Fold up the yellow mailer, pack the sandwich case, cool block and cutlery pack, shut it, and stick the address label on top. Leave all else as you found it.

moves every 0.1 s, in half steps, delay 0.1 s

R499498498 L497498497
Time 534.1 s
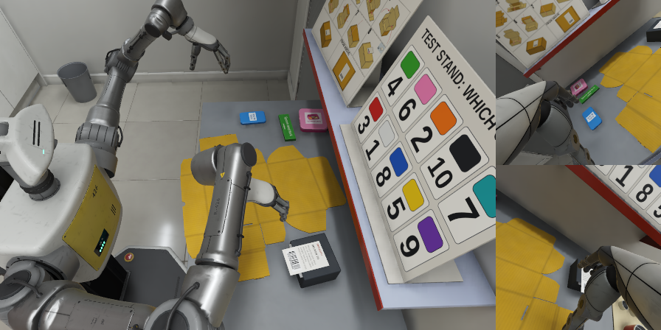C551 R507684359500600500600500496104t509490633i525612635m507613635r489613631e474636273 L465662491500600500400500504104t509510633i525388635m506387635r489387631e377671509

R499494498 L497494497
R497484497e501486502 L499482498e500484500
R496468499e501470502 L499468498e500468500
R496456499e501460502 L497456497e500456500
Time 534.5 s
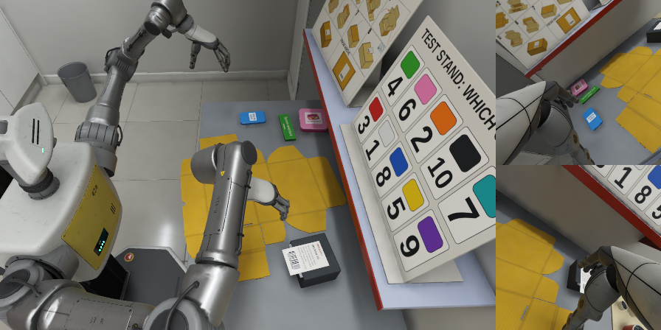C551 R507682359500600500600500496104t509490633i525612635m507613635r489613631e474635273 L465659491500600500400500504104t509510633i525388635m506387635r489387631e378670509

R497446497e499456504 L496446499e504452501
R499450498e500458502 L497448497e504454499
R499458498e501462502 L497456497e502458500
R499458498e501460502 L499456498e500458500
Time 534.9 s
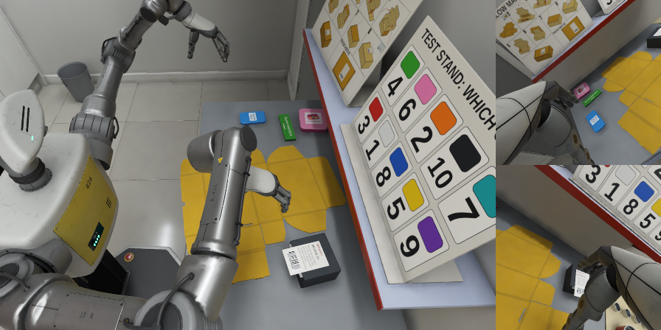C551 R507670359500600500600500496104t509490633i525612635m507613635r489613631e474623273 L464648491500600500400500504104t509510633i525388635m506387635r489387631e378658509

R499456498e501460502 L499456498e500458500
R497458497e501462502 L497460497e500460500
R497460497e501462502 L496460499e500460500
R499458498e501462502 L498458500e500458500
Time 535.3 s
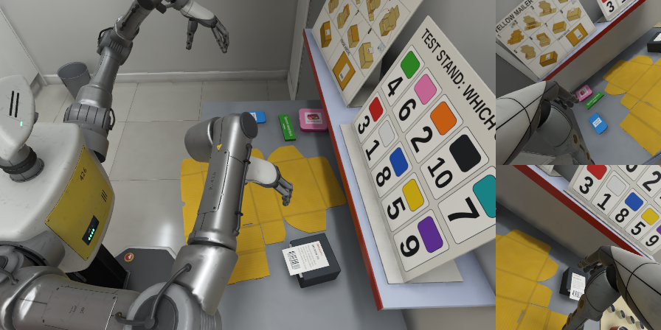C551 R507662359500600500600500496104t509490633i525612635m507613635r489613631e474616273 L464641491500600500400500504104t509510633i525388635m506387635r489387631e378651509

R498458500e501462502 L499456498e500458500
R496464499e503464503 L497462497e500462500
R497474497e503470503 L497472497e496470501
hold
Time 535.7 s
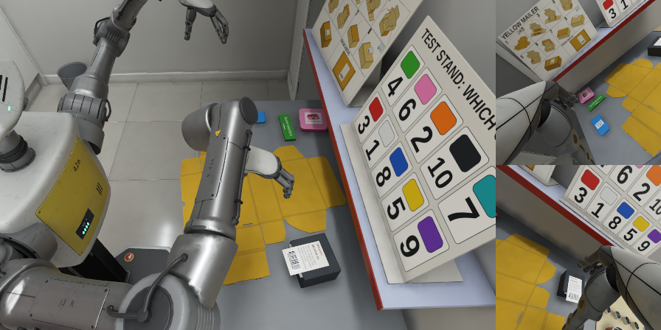C551 R507654359500600500600500496104t509490633i525612635m507613635r489613631e474608273 L465632491500600500400500504104t509510633i525388635m506387635r489387631e378643509

R499496498
hold
hold
hold
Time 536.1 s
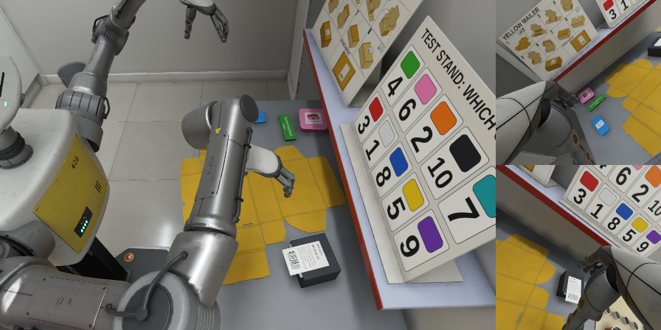C551 R507654359500600500600500496104t509490633i525612635m507613635r489613631e474606273 L465632491500600500400500504104t509510633i525388635m506387635r489387631e377641509

hold
B494503501
B485509503
B474515504
B464520506
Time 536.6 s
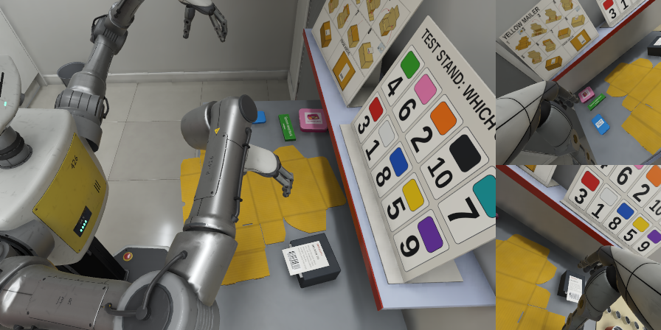C551 R506654361499600500600501496104t509490633i525612635m507613635r489613631e471606275 L462632492500600500400500504104t509510633i525388635m506387635r489387631e374641511

B456525507
B450528508
B446530509
B443531510
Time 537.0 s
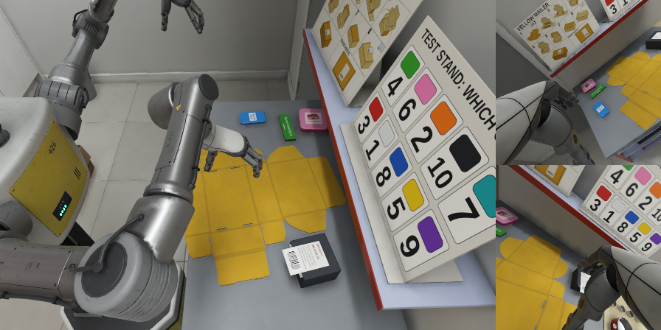C551 R486654376500600500600500498104t509490633i525612635m507613635r489613631e455605289 L440632506500600500400500502104t509510633i525388635m506387635r489387631e353642522

B444532509
B446530509
B451527508
B458524507
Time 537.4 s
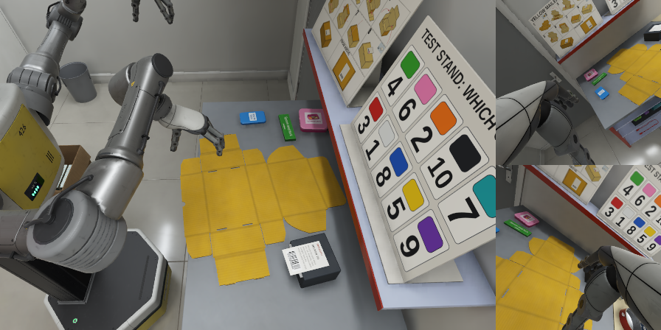C551 R462654393500600500600500501104t509490633i525612635m507613635r489613631e434606305 L412632523500600500400500499104t509510633i525388635m506387635r489387631e325641536

B467519506
B477513504
B487507502
hold
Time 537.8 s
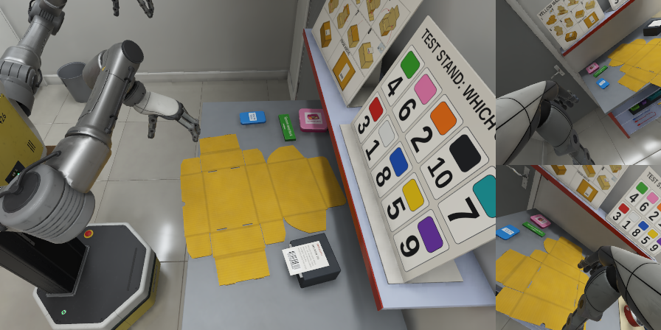C551 R446654404500600500600500503104t509490633i525612635m507613635r489613631e419606315 L394632533500600500400500497104t509510633i525388635m506387635r489387631e306641545

hold
hold
hold
hold
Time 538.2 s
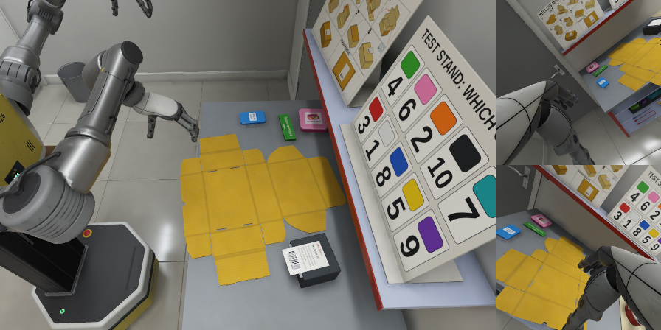C551 R447654404500600500600500503104t509490633i525612635m507613635r489613631e419606315 L395632532500600500400500497104t509510633i525388635m506387635r489387631e306641545

hold
hold
hold
hold
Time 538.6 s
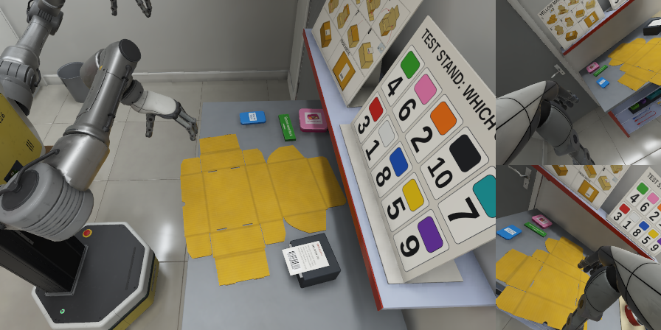C551 R446654404500600500600500503104t509490633i525612635m507613635r489613631e419606316 L394632533500600500400500497104t509510633i525388635m506387635r489387631e306641545

R493500502503500503500
R484508515512502509500
R472518528526504519500e507524496
R461524542540508529500e508532492
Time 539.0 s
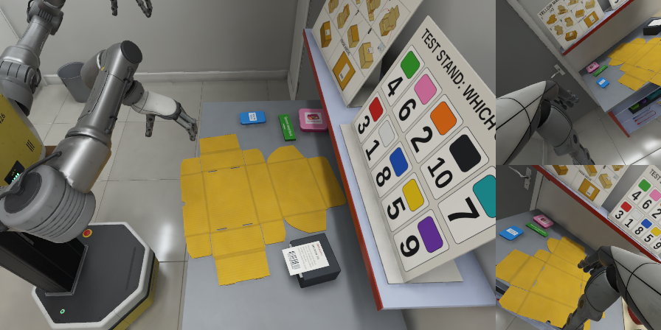C551 R445655406497600504600503503104t509490633i525612635m507613635r489613631e419607316 L394632533500600500400500497104t509510633i525388635m506387635r489387631e306641544

R447520555551514542500e510546484
R434510566562520555500e513562483
R428492574573528570500e512574478
R429468575579538586500e509582473
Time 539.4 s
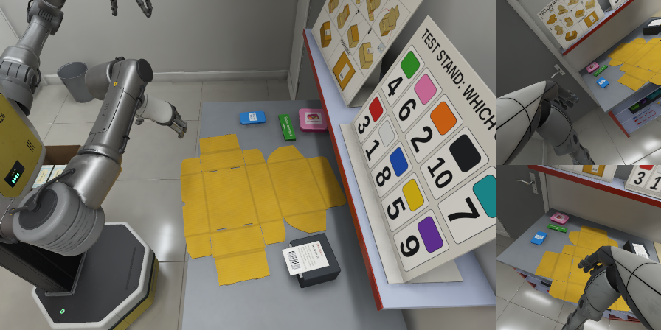C551 R433658419471587539595532499104t509490633i525612635m506613635r489613631e421616313 L394632533500600500400500497104t509510633i525388635m506387635r489387631e306641544

R444438568584548602500e505596470
R473410551584554618500e501606465
R512390528584560633500e494612466
R560386499582562649500e487616464
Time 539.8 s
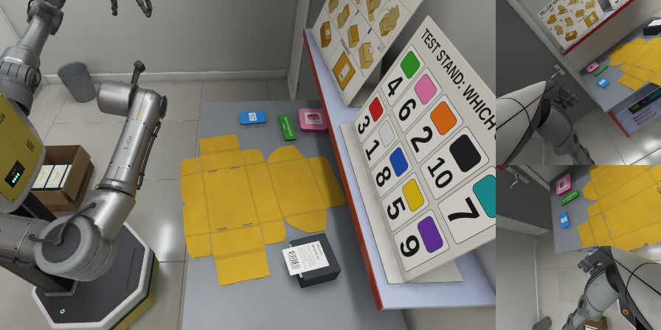C551 R421644437454518587550586509104t509490633i525612635m506613635r489613631e423634307 L394632533500600500400500497104t509510633i525388635m506387635r489387631e306641545

R606400463579562660500e478622464
R648432428578560666500e470624464
R674478398577556668500e462620464
R686532376577552668500
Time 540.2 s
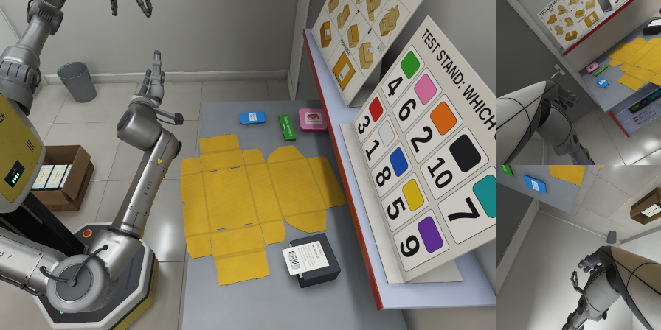C551 R445620431525448582460571558104t509490633i525612635m506613635r489613631e418656298 L394632533500600500400500497104t509510633i525388635m506387635r489387631e306641544

R678584359578550664500
R655628353578548656500
R625662356575548645500
R590678366568546631500
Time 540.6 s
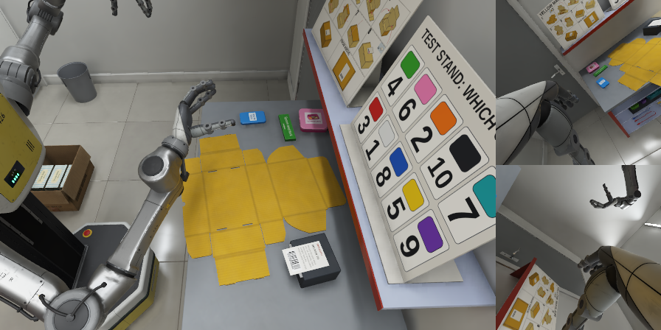C551 R486637401592495538462468587104t509490633i525612635m506613635r489613631e408677290 L394632533500600500400500497104t509510633i525388635m506387635r489387631e306641544

R555680380562546615500
R526670397553544600500e450564487
R503652416545540584500e457548489
R492624434535534567500
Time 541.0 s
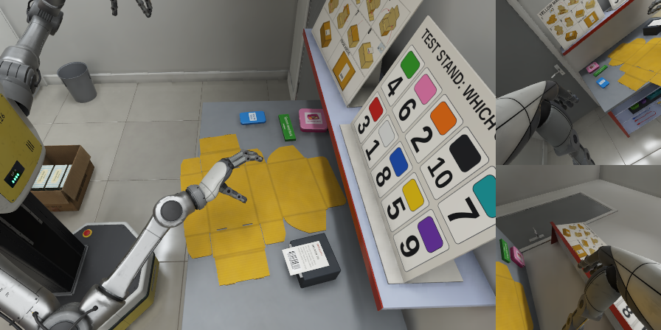C551 R499678375576561524537430561104t509490633i525612635m506613635r489613631e397692286 L394632533500600500400500497104t509510633i525388635m506387635r489387631e306641544

R488592451525526550500
R487558468514518533500
R492526483506510516500
R495506495
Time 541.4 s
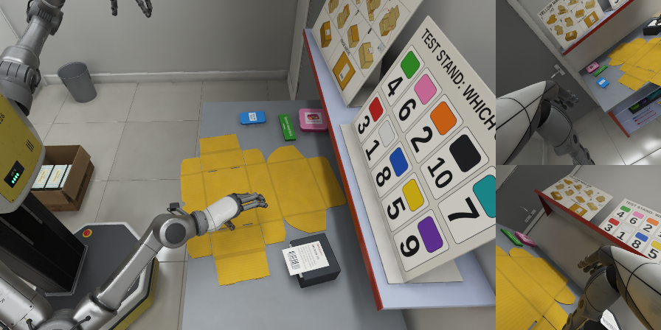C551 R497700365553581526572441537104t509490633i525612635m506613635r489613631e391698284 L394632533500600500400500497104t509510633i525388635m506387635r489387631e306641544

hold
hold
R499498498
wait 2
R497496497
hold
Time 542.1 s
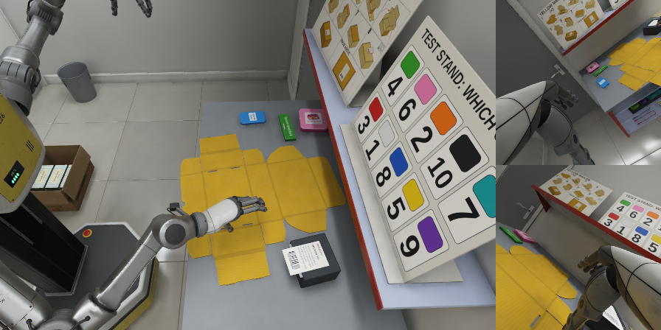C551 R496701364551582525574443536104t509490633i525612635m506613635r489613631e390699284 L394632533500600500400500497104t509510633i525388635m506387635r489387631e306641544

hold
hold
Le506506501
Le520516503
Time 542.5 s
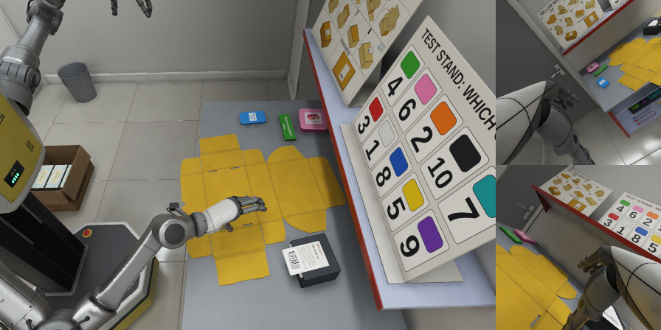C551 R496700364551582525574443536104t509490633i525612635m506613635r489613631e390699284 L394632533500600500400500497104t509510633i525388635m506387635r489387631e306641544

Le526524504
Re504504501 Le532526504
Le534526503
R497498495t500502501i500498501m500498500r500498500 L504502493t500498501i500502501m500502500r500502500e539528502
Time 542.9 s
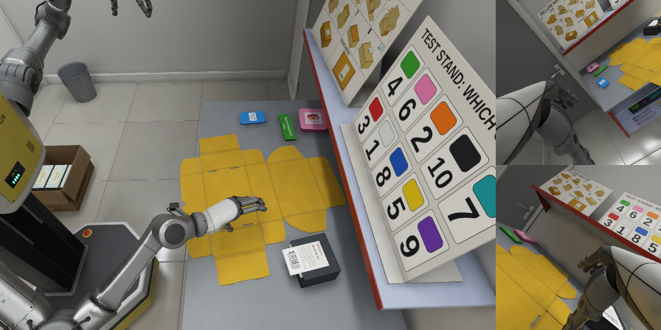C551 R496700364551582525574443536104t509490633i525612635m506613635r489613631e391699284 L394632533500600500400500497104t509510633i525388635m506387635r489387631e311646545

R498502491497500503500t501505501i500495501m500495500r500495500 L531524475500500498500t501495501i500505501m500505500r500505500e533520500
R501504488496500509500t501506500i500496500m500495500r500495500 L558544459501502496500t501494500i500504500m500505500r500505500e518514501
R501504488495500511500t501505500m500495500r500495500 L570552450501502496500t501495500i500501499m500505500r500505500
R501502490496500509500t501504500m500495500r500495500 L573552448500502494500t501496500m500505500r500505500
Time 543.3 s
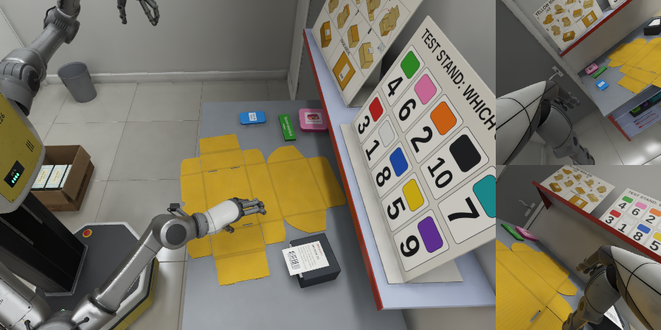C551 R496701363548585523576447537094t510496634i524604637m506608635r489608631e391697283 L403639527501600500400501498093t510504634i524396637m506392635r489392631e317650545

R499502487496500509500t501505500m500495500r500495500 L570552450500502494500t501495500m500505500r500505500
R499502487496500509500t501505500i500509498m500495500r500495500 L569554449500502494500t501495500i500491497m500505500r500505500
R499502489496498509500t501505500m500495500r500495500e515468489 L570554450500502494500t501495500m500505500r500505500
R501504488495500511500t501505500m500495500r500495500 L570554450498504491500t501495500m500505500r500505500
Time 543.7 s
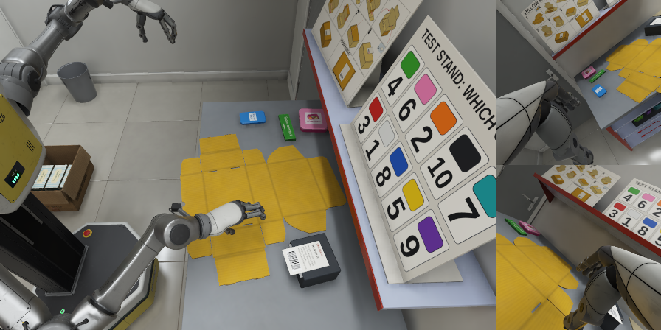C551 R496703361542588521579453539086t511502634i524607637m506602635r489602631e393692280 L419650517504600500400504499085t511498634i524395637m506398635r489398631e321647546

R501502486495500511500t501505500m500495500r500495500 L572554450t501495500m500505500r500505500
R499504489495500511500t501505500m500495500r500495500 L572554450500502492500t501495500m500505500r500505500e538456497
R501502490496500509500t501505500m500495500r500495500 L570552450500502492500t501495500m500505500r500505500e550474496
R501502488496500509500t501505500m500495500r500495500 L570552452498502491500t501495500m500505500r500505500e569522495
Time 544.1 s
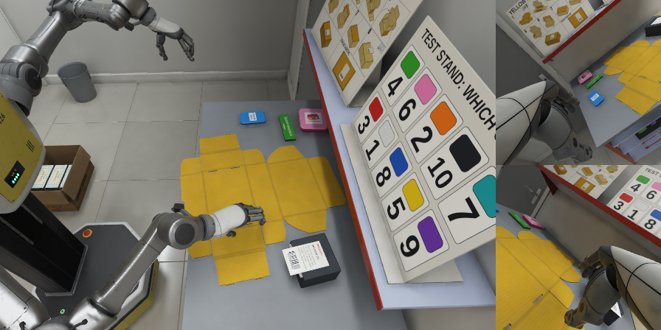C551 R497704358535592517583461540079t512508634i524610636m506595635r489595631e396686278 L436662506507600501400507501077t512492634i524393636m506405635r489405631e328637545

R501504490496500509500t501504500m500495500r500495500 L572552452498502491500t501496500m500505500r500505500
R500506492496500509500t501504500m500495500r500495500 L572554450498502491500t501496500m500505500r500505500
R500506492495500511500t501504500m500495500r500495500 L573554448500502492500t501496500m500505500r500505500
R499504489495500511500m500495500r500495500 L573554448500502494500m500505500r500505500
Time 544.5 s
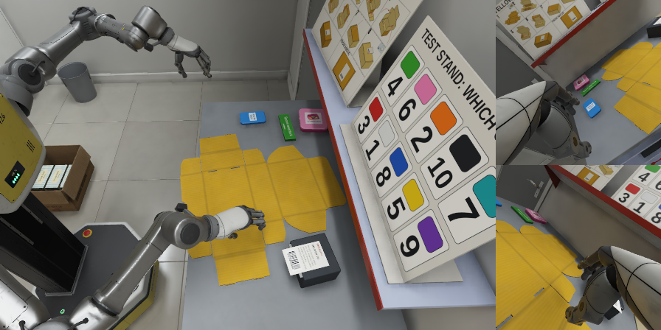C551 R497706356527595513586470542069t513514634i524610636m506588635r489588631e399682278 L454676495511599500401511502068t513486634i524393636m506412635r489412631e349651542

R499502489496500509500t501503500m500495500r500495500 L571554448500502494500t501497500m500505500r500505500
R500506492496500509500t500503500m500495500r500495500 L570554450500502494500t500497500m500505500r500505500
R500508492496500509500m500495500r500495500 L572554450500502492500t500497500m500505500r500505500
R500510494496500507500t500503500m500495500r500495500 L572554450500502492500t500497500m500505500r500505500
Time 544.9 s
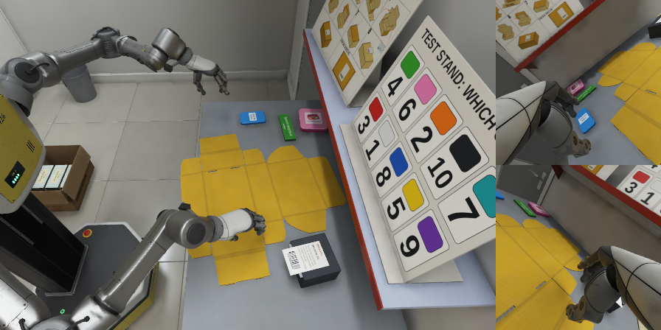C551 R497707355521597510587477543064t513517634i524610636m506583635r489583631e400679278 L468686486514599499401514504062t513483634i524393636m506418635r489417631e362662536

R498516491t500503500m500495500r500495500 L572556450501502494500t500497500m500505500r500505500
R498522491m500495500r500495500 L572556452501502494500m500505500r500505500
R498526493t500503500m500495500r500495500 L570554452500502494500t500497500m500505500r500505500
R499528496m500495500r500495500 L568556453500502494500m500505500r500505500
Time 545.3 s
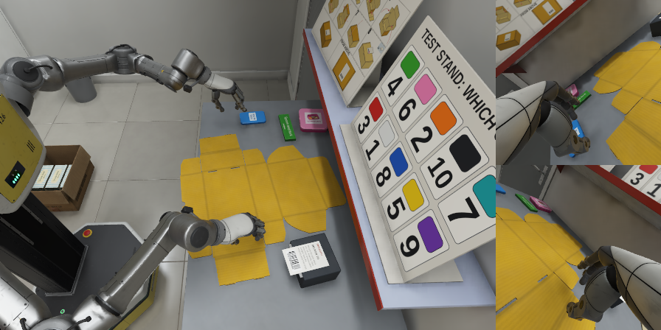C551 R497712353518598509588480543058t514520634i524610636m506576635r489576631e400679278 L484698476517599499402517505055t514480634i524392636m506424635r489424631e375674524

R499528498t500502500m500495500r500495500 L560562459500502494500t500497500m500505500r500505500
R498528500t500502500m500495500r500495500 L550572467500502494500m500505500r500505500
R496528501t500502500m500495500r500495500 L527586482t500497500m500505500r500505500
R496526501t500503500m500495500r500495500 L508588494m500505500r500505500
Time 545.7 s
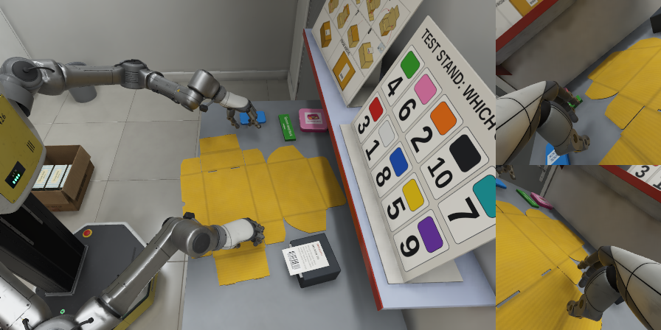C551 R497718353518598509588479543052t514522634i524610635m506570635r489570631e399682279 L497712467520598498402520507049t514477634i524392636m506430635r489430631e384683513

R498514501m500495500r500495500 L498556500t500497500m500505500r500505500
R498504500t500503500m500495500r500495500 Lt500497500m500505500r500505500
Rt500503500m500495500r500495500 Lm500505500r500505500
Lt500497500
